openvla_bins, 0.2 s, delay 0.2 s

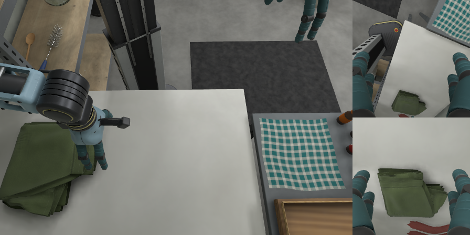R -194 55 566, -6 40 91, 2 92 -40, 112, tips 18 -66 131, 19 66 131, -19 66 131, -19 -67 131. L 273 -243 539, -9 44 89, 37 85 -38, 112, tips 18 66 131, 19 -67 131, -19 -66 131, -19 66 131. Base. Camera 790, 0 -41 -91

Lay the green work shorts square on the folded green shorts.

done
